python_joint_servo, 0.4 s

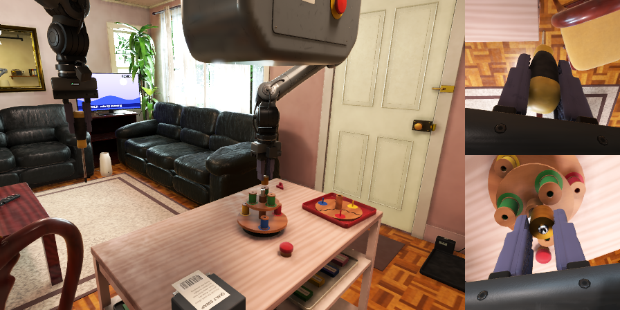R joints 59 67 -106 122 -55 -33 -26, 256 -307 992, 0 0 -100, -31 -95 0, 25. L joints 109 43 -118 116 -70 5 149, 430 220 1203, 0 1 -100, 21 98 1, 27. Torso joints 747. Base. Camera -351 436 1330, 70 -67 -27, -69 -72 1
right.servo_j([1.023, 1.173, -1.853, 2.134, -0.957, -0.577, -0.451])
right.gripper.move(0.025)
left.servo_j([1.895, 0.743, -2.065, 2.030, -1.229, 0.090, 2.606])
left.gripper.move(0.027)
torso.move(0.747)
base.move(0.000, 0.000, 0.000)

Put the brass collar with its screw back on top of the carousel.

right.servo_j([1.006, 1.132, -1.850, 2.154, -0.976, -0.614, -0.357])
right.gripper.move(0.015)
left.gripper.move(0.018)
